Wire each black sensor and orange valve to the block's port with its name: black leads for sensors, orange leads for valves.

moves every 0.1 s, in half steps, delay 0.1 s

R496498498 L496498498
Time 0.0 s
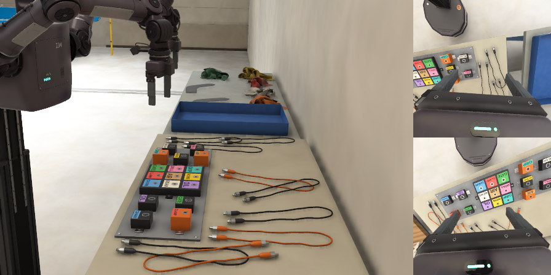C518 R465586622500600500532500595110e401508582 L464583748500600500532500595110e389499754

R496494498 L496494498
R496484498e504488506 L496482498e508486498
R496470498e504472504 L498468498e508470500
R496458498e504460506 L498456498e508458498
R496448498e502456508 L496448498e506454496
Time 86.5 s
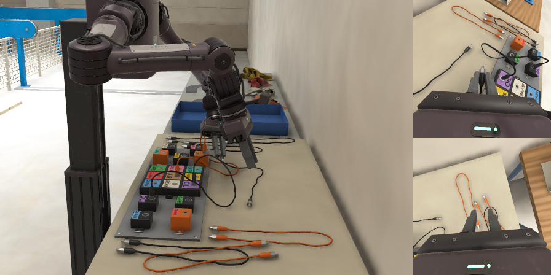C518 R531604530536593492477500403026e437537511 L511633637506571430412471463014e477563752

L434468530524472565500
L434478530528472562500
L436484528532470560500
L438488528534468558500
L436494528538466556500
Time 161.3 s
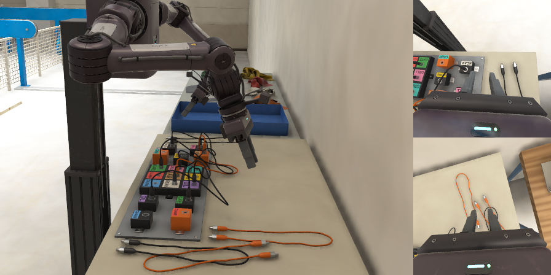C518 R532604530536593491477500403026e437536511 L478635748437577487492510599033e473528767

L496584562520488505500
L496578538510494501500
L497564516
L498536504
hold
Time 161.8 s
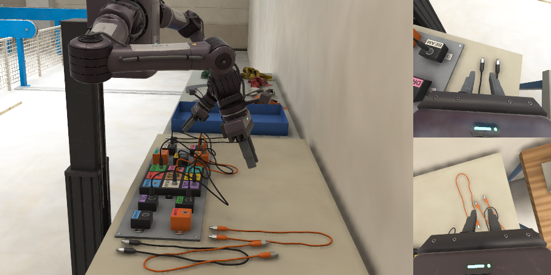C518 R532604531536593491477500403026e437536511 L478653757436576491485499599033e483537761

hold
L498498500
L494500500
L474508496500502500500
L451518491498504500500
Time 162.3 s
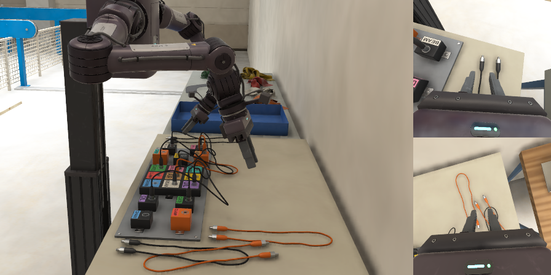C518 R532604530536593491477500403026e437536511 L477654757436577491486500599033e482537762

L447528491
L460536494500502498500
L476536495
L490530499
L498518498
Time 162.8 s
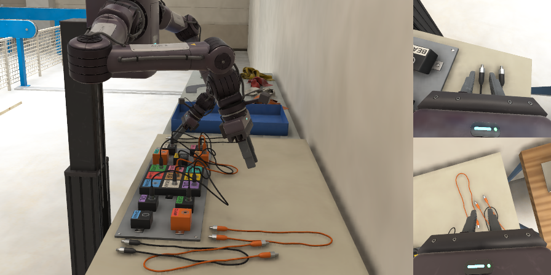C518 R531604530536593491477500403026e437536511 L467662755436577492488500599033e481542761

hold
hold
L498498502500500500467
hold
hold
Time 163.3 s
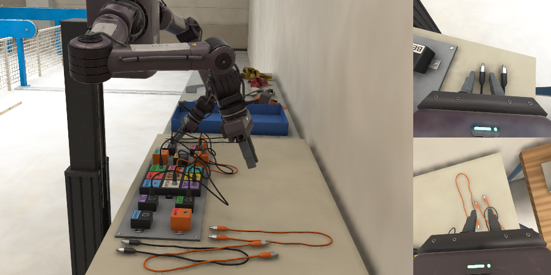C518 R532604530536593491477500403026e437536511 L467664755436577492488500599033e481542761

hold
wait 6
L498500498
hold
hold
L498500498
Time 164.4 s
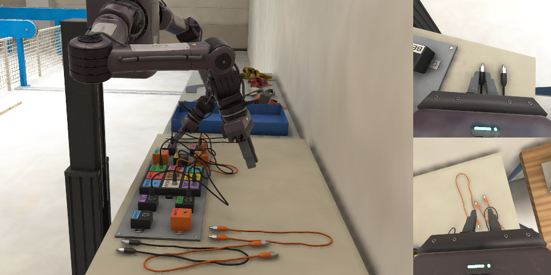C518 R532604530536593491477500403026e437536511 L467664755436577492488500599014e481542761

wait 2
Le490508503
Le480514505
Le476516505
Le480516503
Le480514503
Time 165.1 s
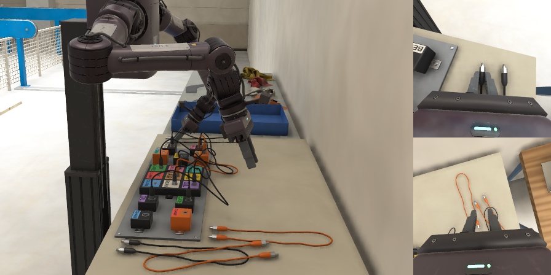C518 R532604530536593491477500403026e437536511 L467664755436577492488500599014e476545762

Le482516501
Le480516501
Le482514501
Le482518499
Le482516499
